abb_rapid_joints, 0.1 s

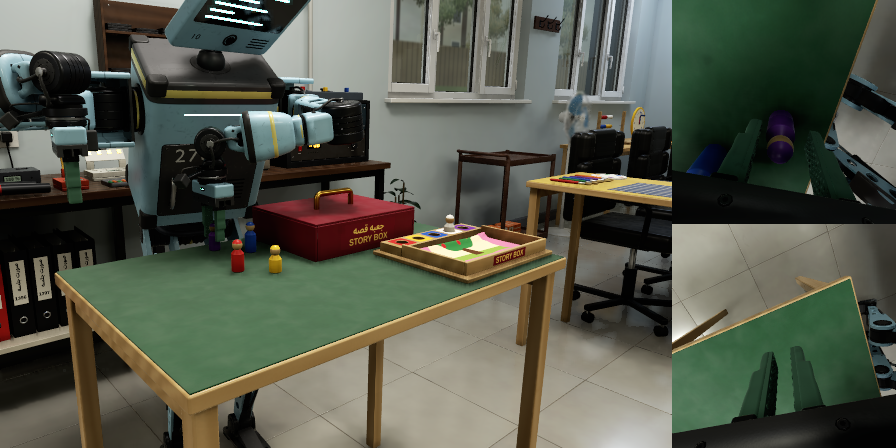R joints 118 67 -75 109 94 -102 -48, 470 -364 172, 0 1 -100, -100 -1 0, 15. L joints 117 0 -99 108 84 -82 29, 334 -73 37, 0 0 -100, -98 -18 0, 43. Torso joints 361. Base. Camera 1509 -438 343, -84 49 -23, 50 86 1
T_ROB_R: MoveAbsJ [117.6,66.9,-74.6,109.4,93.8,-102.2,-47.7], vmax, fine, tool0;
T_ROB_R: g_MoveTo 14.5;
T_ROB_L: MoveAbsJ [117.3,0.4,-99.0,108.5,84.4,-82.4,28.9], vmax, fine, tool0;
T_ROB_L: g_MoveTo 42.8;
Set_torso [360.5];
Set_base [0.0,0.0,0.0];

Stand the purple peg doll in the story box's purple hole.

T_ROB_L: MoveAbsJ [117.3,0.4,-98.9,108.4,84.4,-82.4,28.8], vmax, fine, tool0;
T_ROB_L: g_MoveTo 17.8;
Set_base [0.1,0.1,0.0];
